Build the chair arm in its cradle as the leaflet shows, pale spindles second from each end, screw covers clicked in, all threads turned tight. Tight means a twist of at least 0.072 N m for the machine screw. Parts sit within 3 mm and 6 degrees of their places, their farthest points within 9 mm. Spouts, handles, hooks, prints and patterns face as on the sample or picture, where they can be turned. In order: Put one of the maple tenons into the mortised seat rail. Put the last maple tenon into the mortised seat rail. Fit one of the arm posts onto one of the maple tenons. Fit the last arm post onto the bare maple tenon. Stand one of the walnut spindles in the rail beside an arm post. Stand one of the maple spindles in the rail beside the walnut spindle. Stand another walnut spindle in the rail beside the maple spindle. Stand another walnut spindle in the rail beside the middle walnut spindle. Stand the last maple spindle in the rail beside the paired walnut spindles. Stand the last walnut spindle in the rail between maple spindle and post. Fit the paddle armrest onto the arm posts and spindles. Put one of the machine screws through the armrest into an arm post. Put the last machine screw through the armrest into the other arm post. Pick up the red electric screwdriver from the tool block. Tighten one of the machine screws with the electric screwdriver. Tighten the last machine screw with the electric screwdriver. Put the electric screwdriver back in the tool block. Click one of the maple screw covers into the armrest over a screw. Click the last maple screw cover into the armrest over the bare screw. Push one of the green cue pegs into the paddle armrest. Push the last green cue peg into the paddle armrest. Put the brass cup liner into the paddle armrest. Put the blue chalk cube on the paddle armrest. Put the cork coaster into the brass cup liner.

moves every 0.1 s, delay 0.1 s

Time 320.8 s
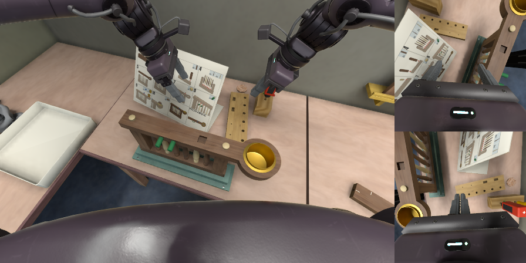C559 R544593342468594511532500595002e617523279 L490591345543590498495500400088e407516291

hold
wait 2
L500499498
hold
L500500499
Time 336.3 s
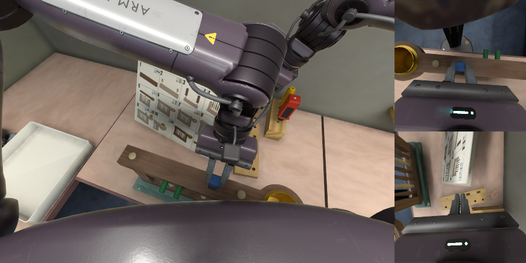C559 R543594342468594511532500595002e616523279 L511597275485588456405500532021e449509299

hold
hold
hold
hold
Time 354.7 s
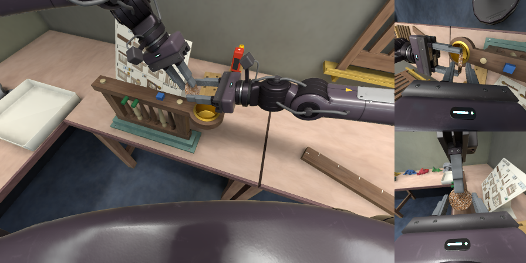C559 R496586339408524531532500595056e621543279 L495584339551584483420553527026e407516292

hold
hold
L499500498500500500495
hold
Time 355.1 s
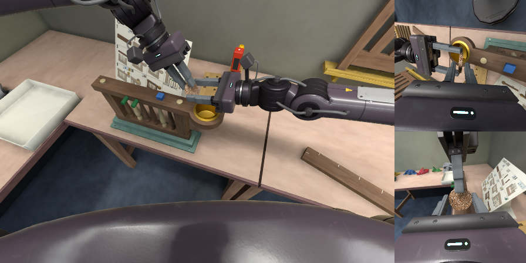C559 R496586339408524531532500595056e621543279 L495584339551585483420553527017e407516292

L499499498500500500495
hold
L499499499500500500497
hold
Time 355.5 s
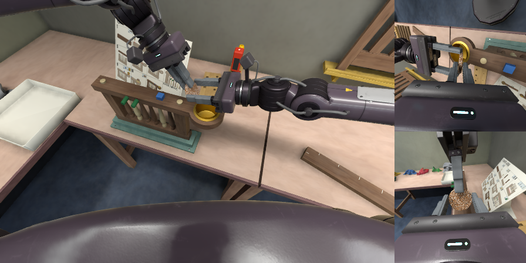C559 R496586339408524531532500595056e621543279 L495584339551585483420553527009e407516292

L499500499500500500497
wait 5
R500499499501500500520
hold
hold
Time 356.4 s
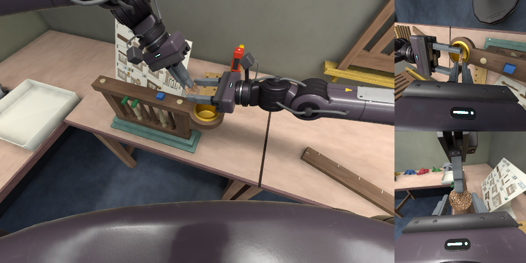C559 R496586339408524531532500595056e621543279 L495584339551584483420553527008e407516292

hold
hold
L500499498
R505496497
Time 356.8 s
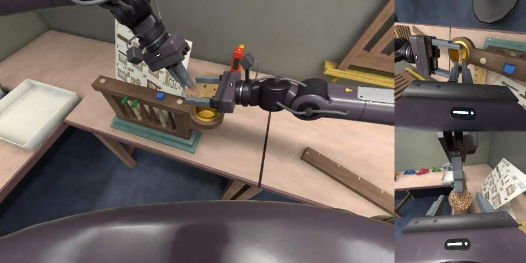C559 R496586339408524531532500595076e621544279 L495584339551585483420553527008e407516292

R514489493
R527485492
R539485494
R546489498
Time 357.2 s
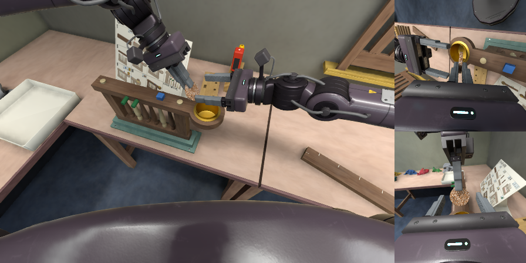C559 R505582337408524531532500595076e626544271 L495584339551584483420553527008e408516292

R548494504
R548499510
R547502512
R541503511
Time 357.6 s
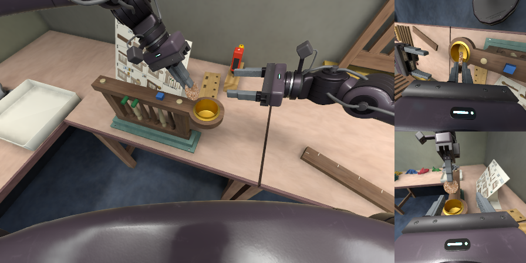C559 R527580340408524531532500595076e631547254 L495584339551585483420553527008e407516292

R531502509
R519500505
R507500501
hold
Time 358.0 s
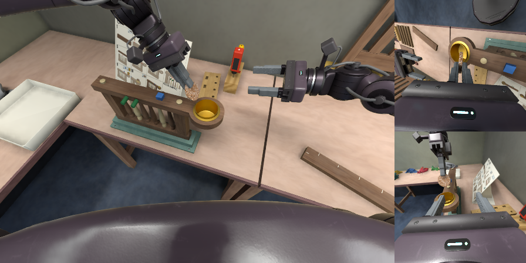C559 R539581344408524531532500595076e632549248 L495584339551585483420553527008e407516292

hold
hold
hold
L507509497
L514519495
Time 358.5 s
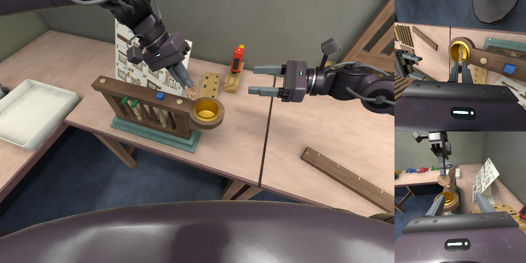C559 R539581344408524531532500595076e632549248 L495584339551585483420553527008e407516292

L516525493
L516525493
L515526493
L514525493501500500500
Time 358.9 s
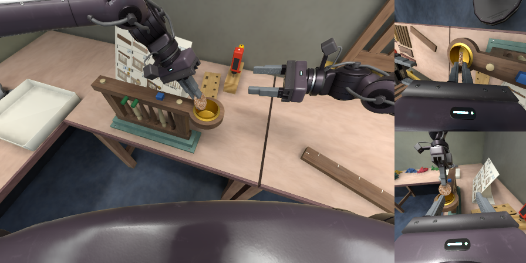C559 R539581344408524531532500595076e632549248 L502594337550585483420553527008e410521296

L512522494
L510518495e509507507
L507514496e508504505
L505509496
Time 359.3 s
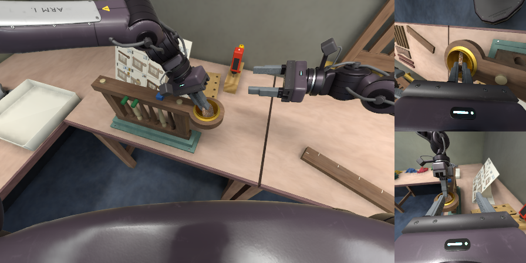C559 R539581344408524531532500595076e632549248 L508604335550585483420553527008e413526300

L502504497
hold
hold
L498500499500500500507
hold
